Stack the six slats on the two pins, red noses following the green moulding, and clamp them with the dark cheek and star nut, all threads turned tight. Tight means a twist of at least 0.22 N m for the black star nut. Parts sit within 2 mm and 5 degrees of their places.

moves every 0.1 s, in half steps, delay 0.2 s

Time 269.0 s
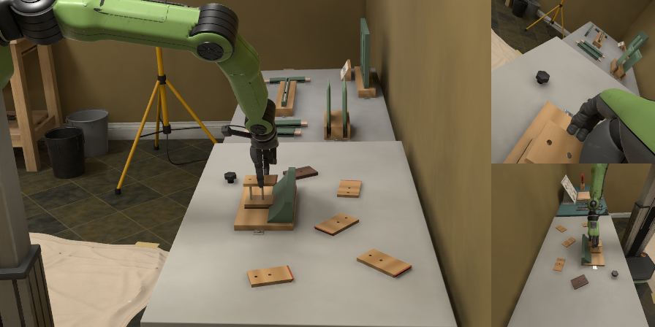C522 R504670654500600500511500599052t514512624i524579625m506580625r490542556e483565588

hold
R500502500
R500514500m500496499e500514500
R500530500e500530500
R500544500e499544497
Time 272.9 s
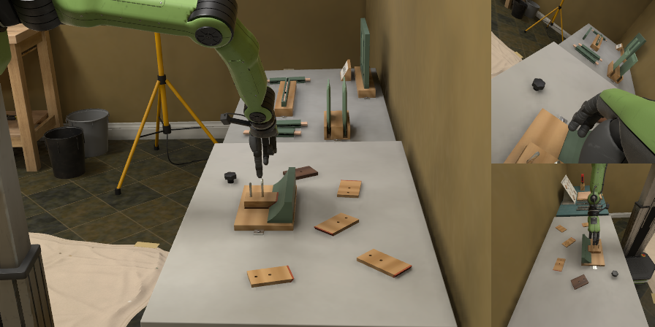C522 R504662654500600500511500599066t515506624i524587626m506587625r490540566e483557588

R504498495500498500500
R530496468498490504500
R556494438499482506500
R564494415498480508500
R554494404498482508500
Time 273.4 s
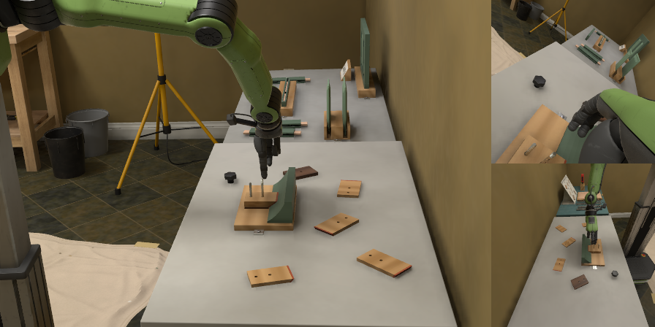C522 R510661648498600499504501600066t515506624i524587626m506587625r490540566e483558587

R542496396499484506500
R530498395500486504500
R517500393498488504500
R509504392498488504500
R500514392500490500500
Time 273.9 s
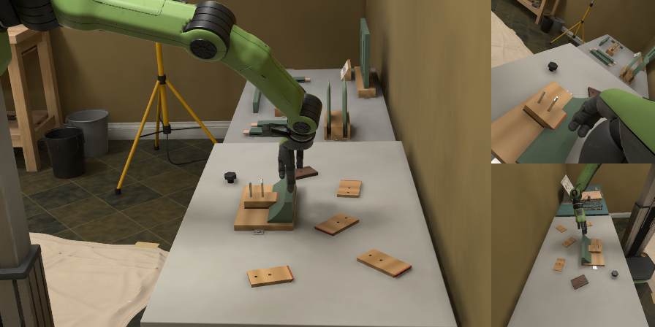C522 R520661621493600498490501600066t515506624i524587626m506587625r490540566e481563579

R490524394
R479530398501496498500
R471536401502496496500
R466540402503496495500
R463542405501498494500
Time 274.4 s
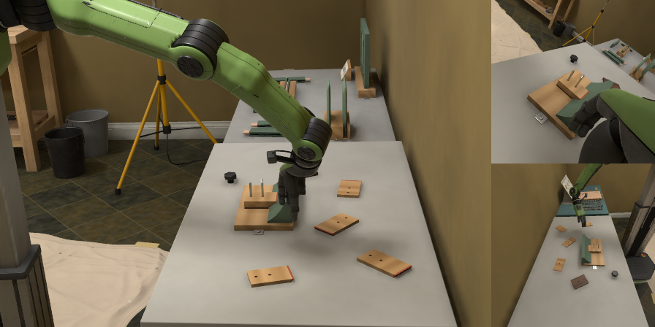C522 R517667594494600499484500599066t515506624i524587626m506587625r490540566e476570567

R459542408501498494500
R457540413501500494500
R463532432500500496500
R475522455500500496500
R488510479
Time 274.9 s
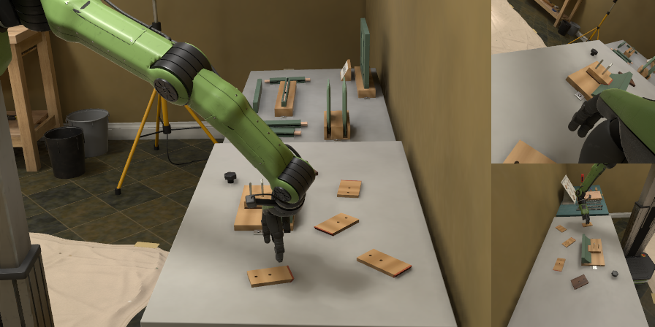C522 R507678572499600501483499599066t515506624i524587626m506587625r490540566e468577555

R496504494498500499500
hold
hold
hold
hold
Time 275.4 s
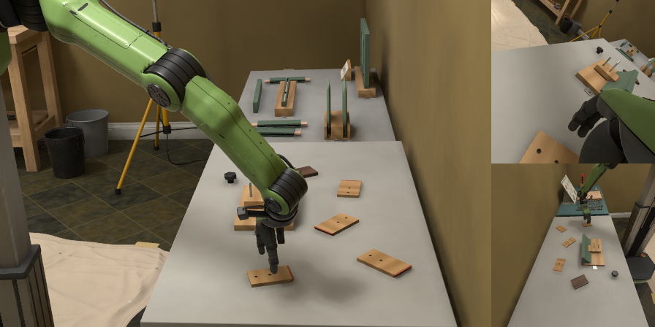C522 R506679569500600500483500599066t515506624i524587626m506587625r490540566e466578554

R500504500
R500518500e500518500
R500534500e500534500
R500544500e500544500
R500542500e500542500
R500530500e500530500
hold
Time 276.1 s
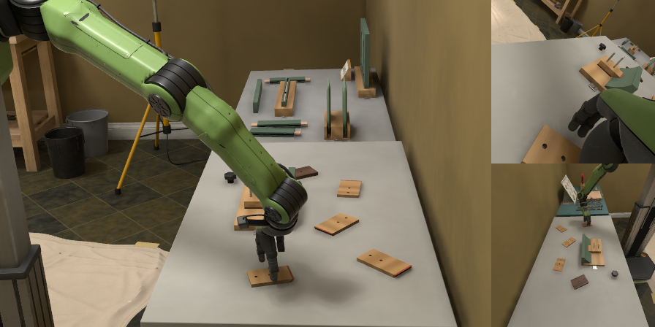C522 R505686569500600500483500599066t515506624i524587626m506587625r490540566e466586554

hold
hold
hold
Rt500502500i500499500m500499501
Rt500505500i500495500m500495501
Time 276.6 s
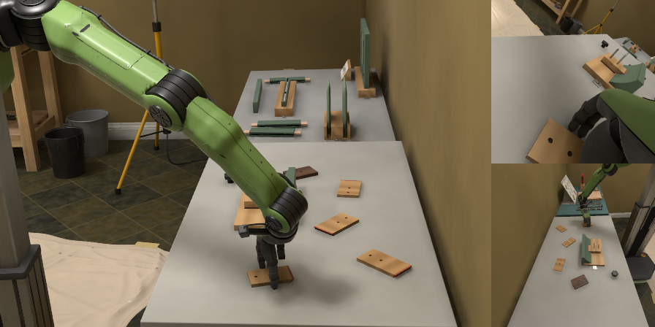C522 R506688569500600500483500599066t515506624i524587626m506587625r490540566e467587554

hold
Rt500505500m500495500
Rt500505500i500495500m500495500
Ri500495500
Rt500505500m500495500
Ri500495500m500495500
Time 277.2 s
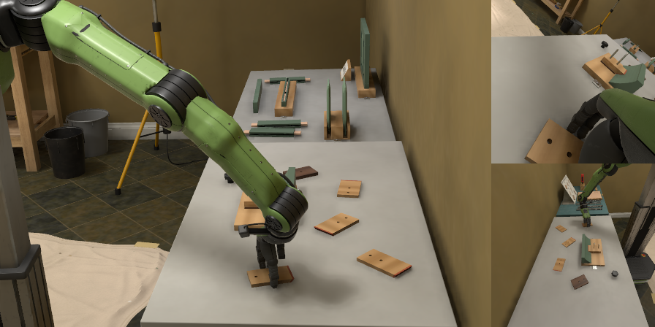C522 R506688569500600500483500598058t515509624i524583626m507583625r490540566e467588554

Rt500505500i500495500m500495500
Rm499500500
Rt499500500i500495500m500501500
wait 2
Rt500502500i500499500m500499500
Rt500507500i499497500m500497500r500500499
Rt500509499i499496499m500496499r500500497
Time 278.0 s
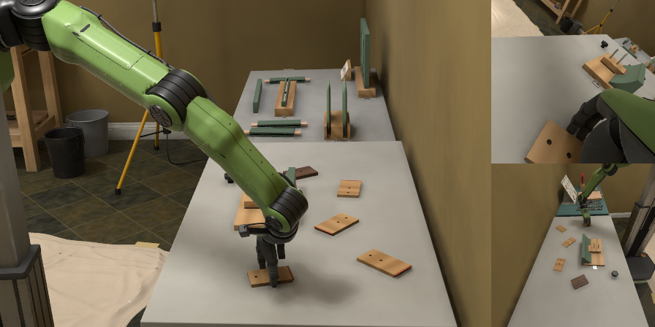C522 R506688569500600500483500599055t515511624i524580626m506581625r490540566e467588554

hold
Ri500495499r500500497
Rt501509500i500495500m500496500r500500497
hold
Rr500500497
hold
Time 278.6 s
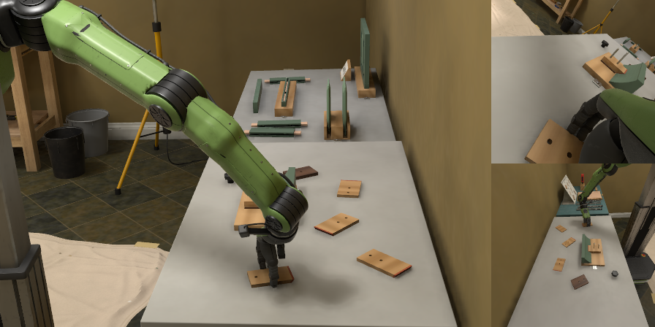C522 R506688569500600500483500599053t515512624i524580625m507580625r490541561e467587554

R500498500r500501497e498494499
R500482500e498480499
R499464502e500464500
R497454501t500508499r500501499e500454500
R496460500e500460500
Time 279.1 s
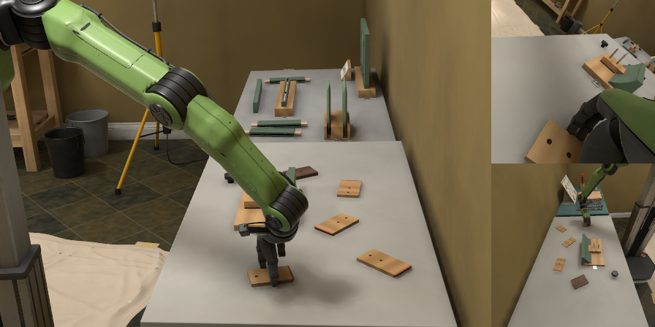C522 R506686569500600500483500599052t515513625i524580625m507580625r490541557e467584554

R498474499e498476499
hold
hold
hold
hold
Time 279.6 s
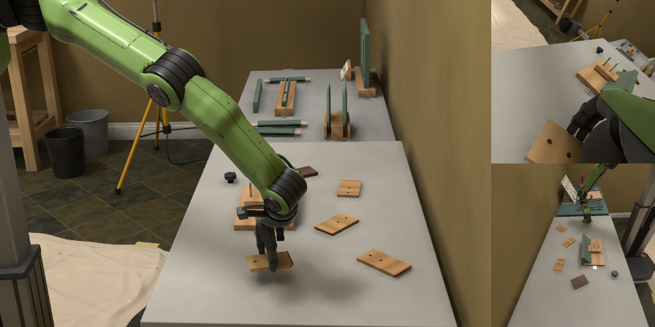C522 R506679569500600500483500599052t515512624i524580625m507580625r490542557e466578554

hold
R518482537501500503500
R537466572502500505500
R546456595501500507500
R542456595499502506500
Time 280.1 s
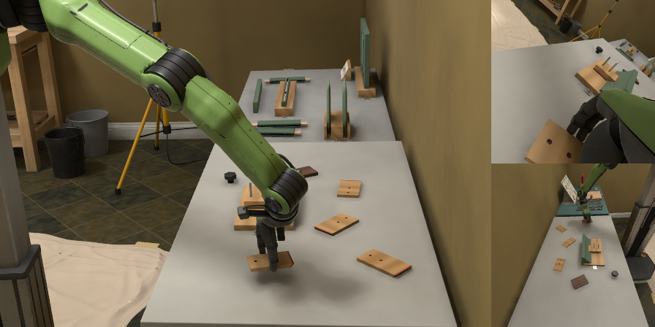C522 R508677573499600501483499599052t515512624i524580625m507580625r490542557e469576557

R537456595499502506500
R531456594500502504500
R528460597500502504500
R521464601499504502500
R513474605499506502500
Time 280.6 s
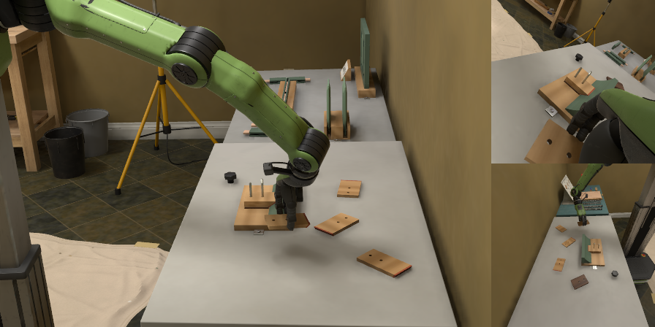C522 R518666598493600500484499599052t515512624i524580625m507580625r490542557e477569570

R503482607500508500500
R491490608499510497500
R483494607500512496500
R472500606500514496500
R462502604501514494500
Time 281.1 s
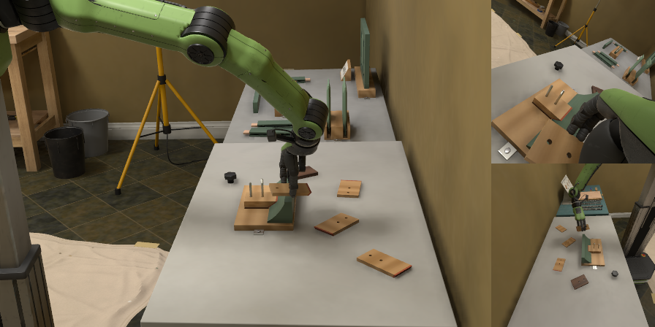C522 R519661625493600499491500600052t515512624i524580625m507580625r490542557e482562581

R452504599500516491500
R443504588500518491500
R449504562501516494500
R461504537503512495500
R477504516
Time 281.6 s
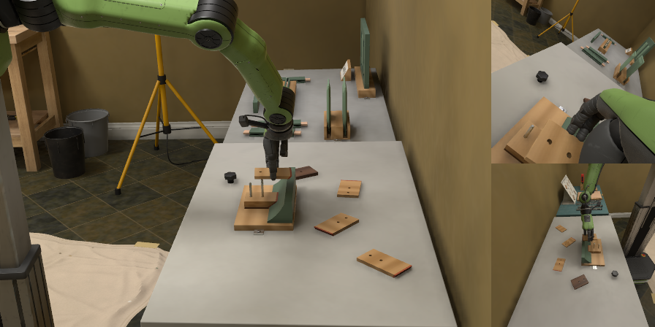C522 R508661650499600499505501600052t515512624i524580625m507580625r490542557e483557589

hold
R500500500502500501500
hold
hold
R498508499e501506503
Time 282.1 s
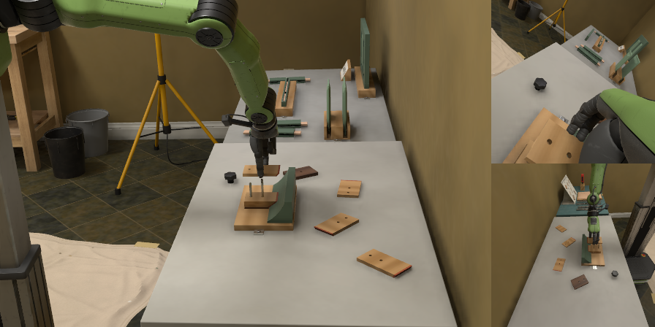C522 R504662654500600501509499600052t515512624i524580625m507580625r490542557e483558588

R498520499t501509500m499495499e501518503
R500524500e501524503
R500516500e501516503
hold
hold
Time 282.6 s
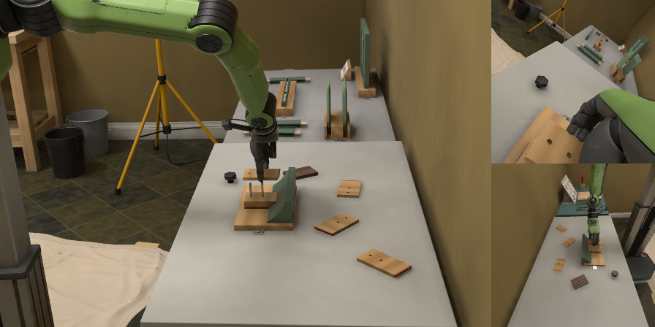C522 R504666653500600500509500600052t515512625i524579625m506579625r490542557e483562588

R497498501500502500500
R499498502
hold
hold
hold
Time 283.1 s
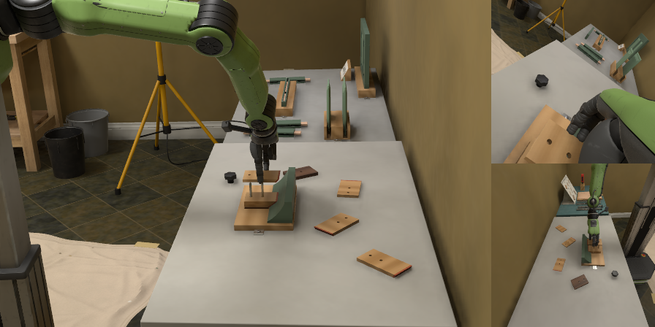C522 R504666654500600500510500599052t515512625i524579625m506579625r490542557e483562588

hold
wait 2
R498500499497498501500
hold
R499498502500500500500
hold
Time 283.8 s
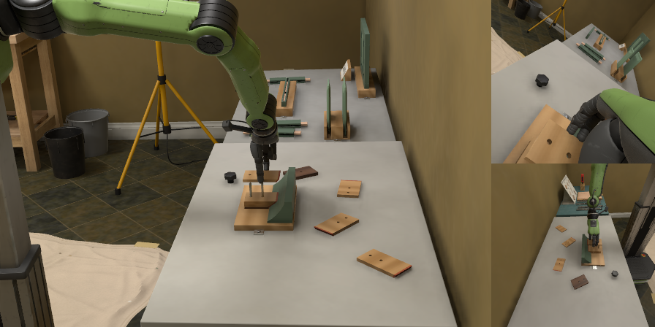C522 R504666653500600499509501600052t515512625i524579625m506579625r490542557e483561589

hold
hold
hold
R500502500t500509499m500496499
R500510500e500510500
R500514500e500514500
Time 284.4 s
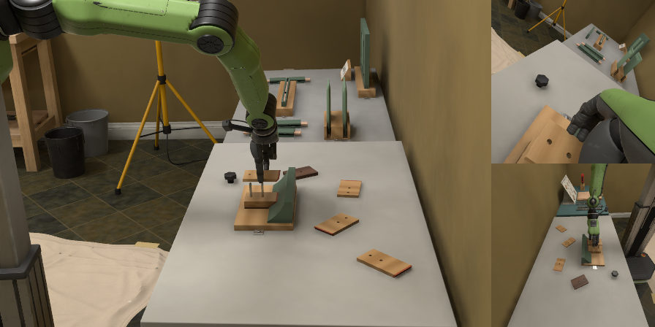C522 R504666654500600500510500600052t515512625i524579625m506579625r490542557e483561589

R500512500e500512500
hold
hold
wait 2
R498506499e500506500
R498512499e500512500
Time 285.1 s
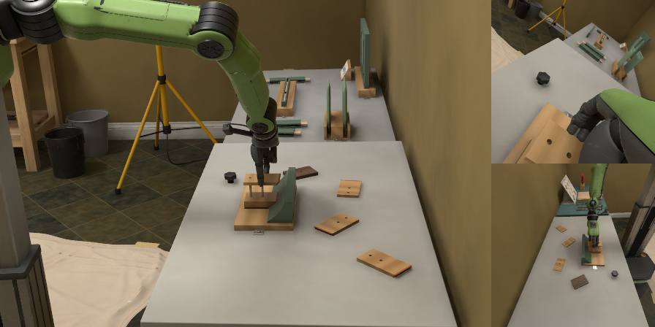C522 R504668654500600500510500600052t515512625i524579625m506579625r490542557e483564589

R499512502e499512502
hold
hold
hold
hold
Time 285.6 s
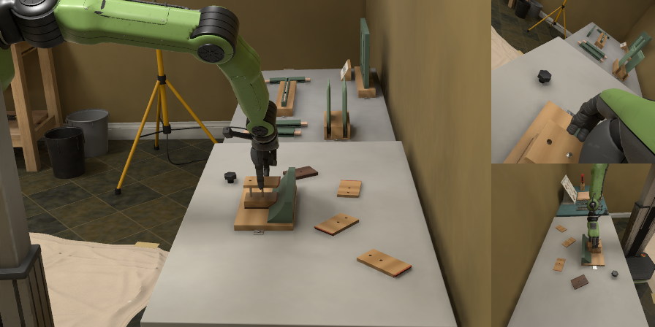C522 R504670654500600500510500600052t515512625i524579625m506579625r490542557e483565589

hold
R500504500
R500518500e500518500
R500536500e500536500
R500544500e500544500
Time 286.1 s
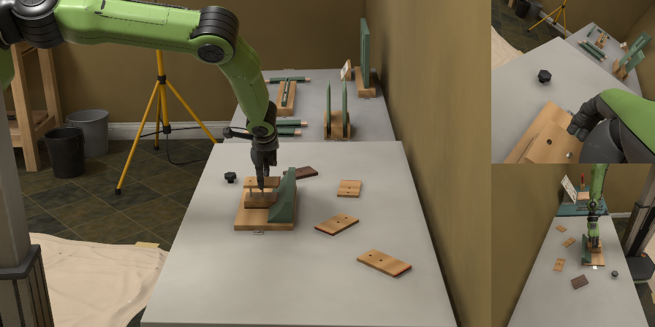C522 R504671654500600500510500600052t515512625i524579625m506579625r490542557e483567589

R500540500t499509499i500496500e500540500
R500524500e499524502
hold
hold
hold
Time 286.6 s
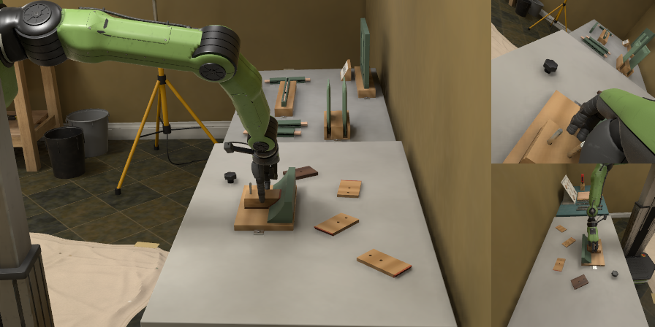C522 R504679654500600500510500600052t514512624i524579626m506579625r490542557e483575589

hold
Rt500506500i500497500m500497500
Rt500502500i500499500m500499500
Rt500499500i500501500m500501500
Rt500498500i500502500m500502500
Rt500497500i500504500m500503500
Rt500496500i500505500m500504500
Rt500496500i500506500m500505500r500499504
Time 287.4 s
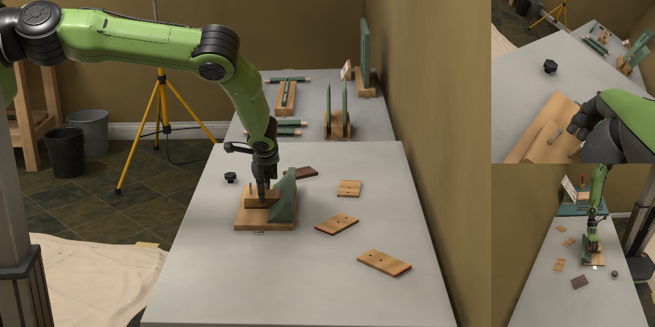C522 R504679654500600500510500600056t514511625i524581626m506581625r490542557e483575589

Rm500504500r500498506
Rt501498500r500498506
Rr500499505
Rm500501500r500500504
hold
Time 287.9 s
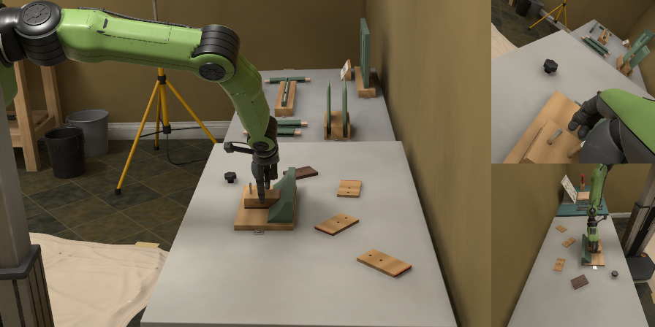C522 R504679654500600500510500600066t515506625i524588626m506587625r490540563e483575589

hold
R499496502
R499482502e500484500
R500464500e499466502
R498450499e500452504
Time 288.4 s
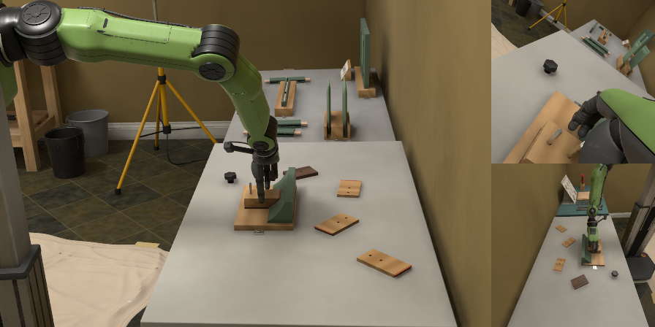C522 R504678654500600500510500600067t515506625i524588626m506587625r490540566e483573589

R497444496e501446507
R496444498e501446507
R499448497e501452503
R499462497e499462493
R499480497e499480493
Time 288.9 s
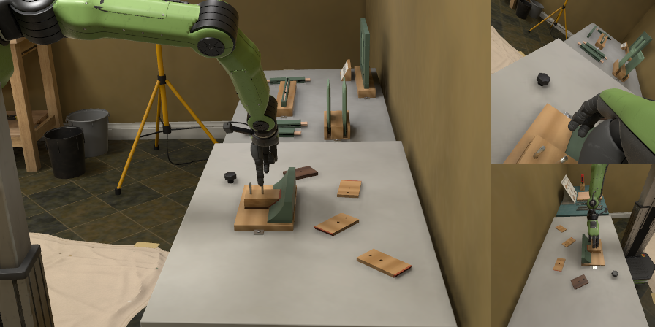C522 R504665654499600499509501600067t515506625i524588626m506587625r490540566e484560590

hold
R500500500
hold
hold
hold
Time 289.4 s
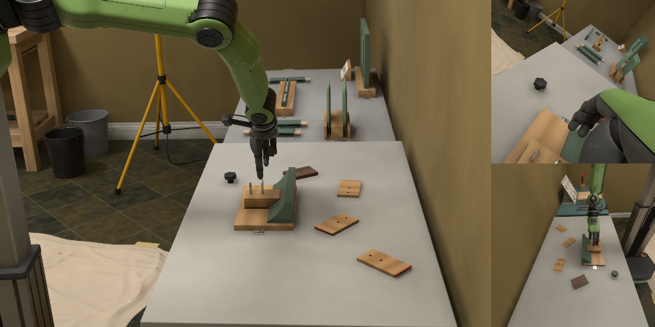C522 R504662654500600500510500600067t515506625i524588626m506587625r490540566e483558589

B506500494
B516500482
B530499467
B542498455
R502504505 B552498445
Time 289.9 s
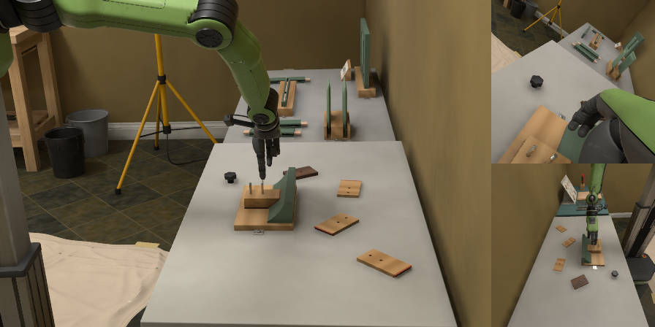C522 R508662651500600500515500599067t515506625i524588626m506587625r490540566e484558588

B559497437
B565496429
R501500498 B567496425
B567496426
B564496429
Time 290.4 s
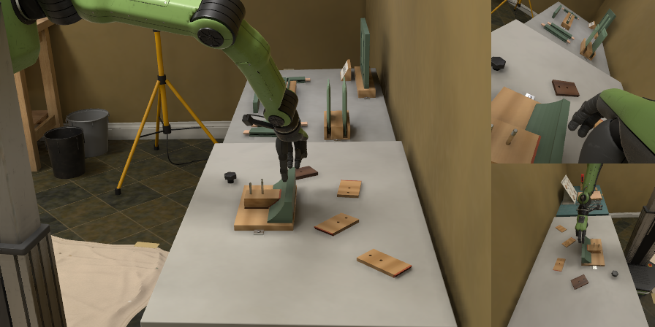C522 R525662645500600500537500593067t515506625i524588626m506587625r490540566e487558589

B558496435
B549497445
B538498459
B526499473
R498498499 B513499486
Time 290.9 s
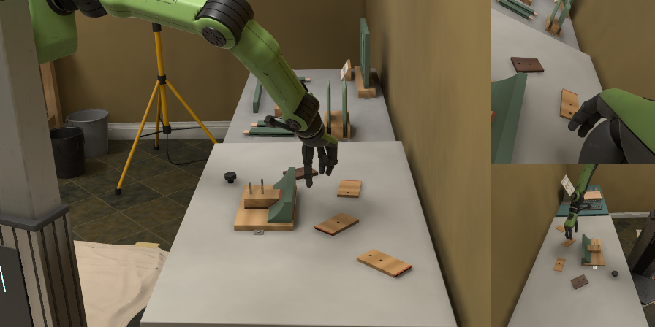C522 R539663635500600500557500582067t515506625i524588626m506587625r490540566e489558588

R496496503
hold
hold
hold
R502502501
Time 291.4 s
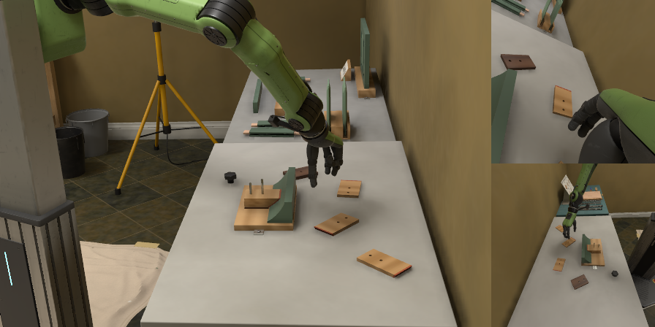C522 R540662635500600500558500581067t515506625i524588626m506587625r490540566e490558589

hold
hold
hold
hold
hold
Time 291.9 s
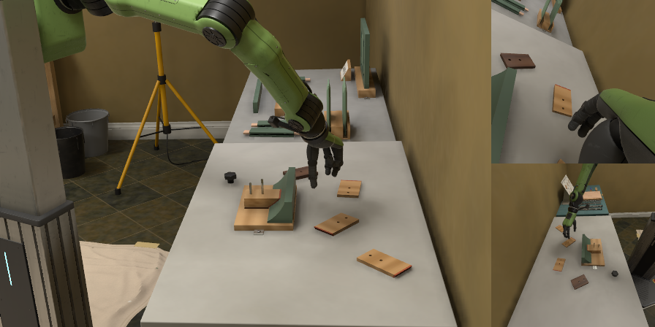C522 R540662634500600500559500581067t515506625i524588626m506587625r490540566e490558588

R519494511505510494500 B500500500
R537488520510520487500
R549490527516534481500
R551498533520542476500
R544514538519548478500
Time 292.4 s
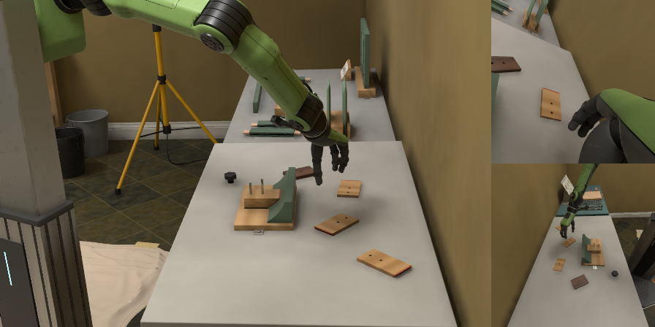C522 R547661638508600506569490572067t515506625i524588626m506587625r490540566e487563586

R534528545516552481500
R527538555513554486500
R528542568509556495500
R529540580505556503500
R530534587501556512500
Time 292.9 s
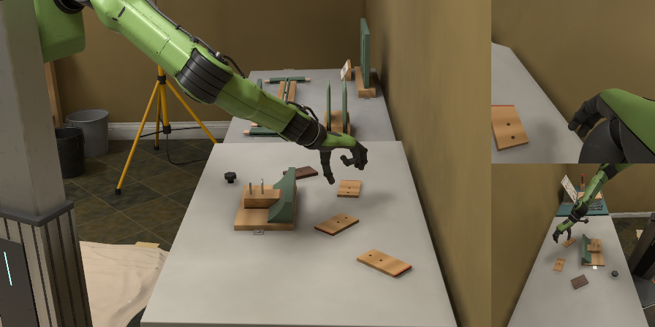C522 R557667649526596510591472532067t515506625i524588626m506587625r490540566e475592592

R527524588497554521500
R525512584496550527500
R517500572498540528500
R509492555500532524500
R504490535500522520500
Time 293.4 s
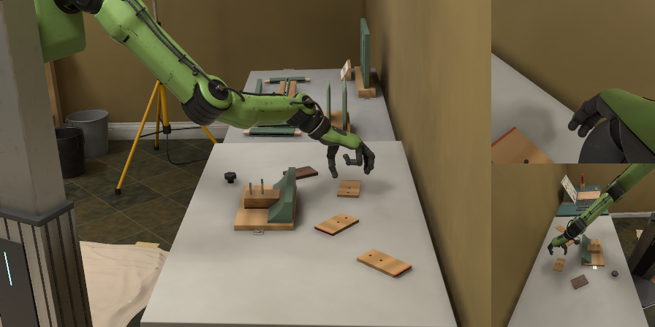C522 R562673671510599501599490489067t515506625i524588626m506587625r490540566e476608628

R501492522499514513500
R499496511499508506500
hold
hold
hold
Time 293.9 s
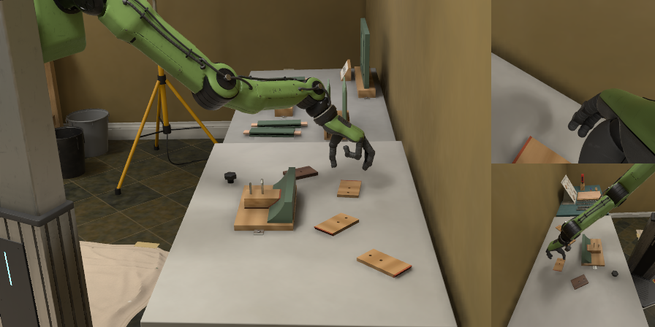C522 R562672676500600500597500476067t515506625i524588626m506587625r490540566e479605640

R500508500e499510497
R500526500e499526497
R500544500e500542500
R500552500e499546502
R499556502e500548504
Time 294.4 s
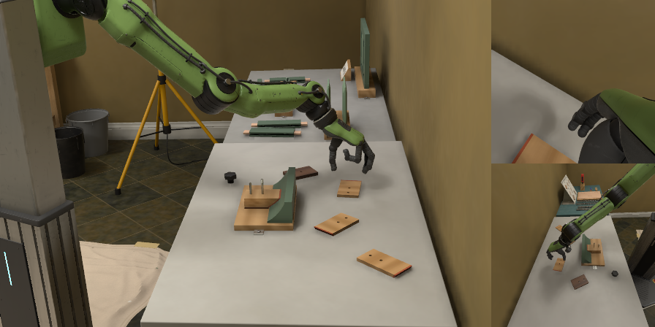C522 R562677676500600500597500477067t515506625i524588626m506587625r490540566e479610639

R499552502e498546504
R499542502e501546498
R500526500e500536496
Re499516497
hold
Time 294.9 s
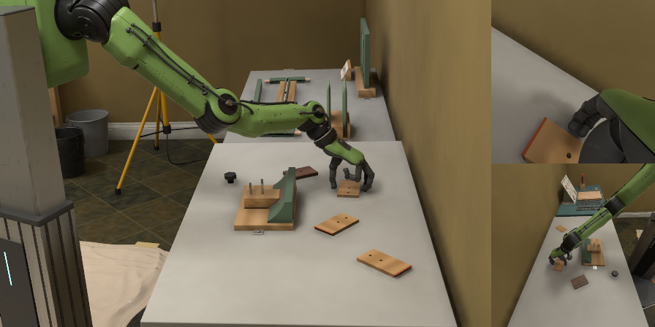C522 R562688676500600500597500477066t515506625i524587626m506587625r490540566e479622639

Rt500501500
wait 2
Rt500505500i500496500m500495501
hold
Rm500495500
Rt500504500i500496500m500495500
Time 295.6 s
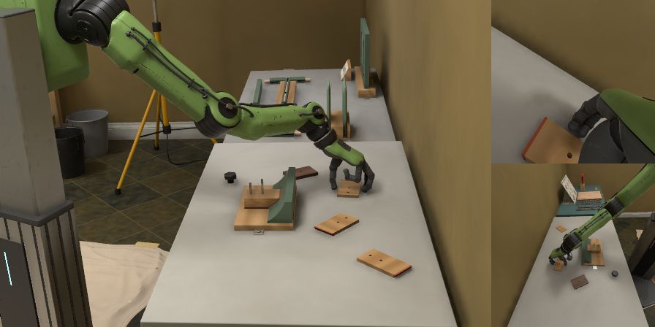C522 R563688676500600500597500477063t515508625i524586626m506586625r490540566e480622639

R497506501t499504500i500496500m500495500
Ri500495500m500495500
Rt500504500i500495500m500495500
Rt500499500i499500500m500495500
Rt500502500i499499500m500499500
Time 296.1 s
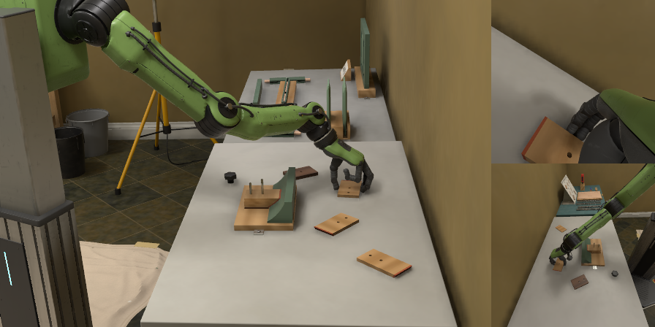C522 R563688676500600500597500477054t515511625i524581626m506581625r490540566e480622639

Rt500507499i499497499m500498499r500500498
Rt500509499i500496499m500497499r500500497
Rt500509499i500495499
Rm500496500r500500497
Rr500500497
hold
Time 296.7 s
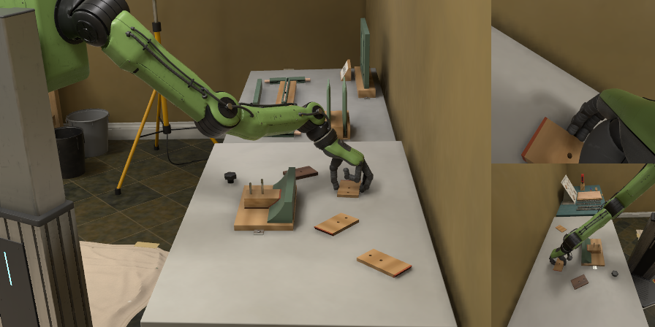C522 R562688676500600500597500477052t515512624i524579625m506580625r490540563e480622639

R498502499t501509500r500500497
R498492499e499486502
R500476500e499470502
R500458500m500496499r500501498e500460500
R498446499e500458496
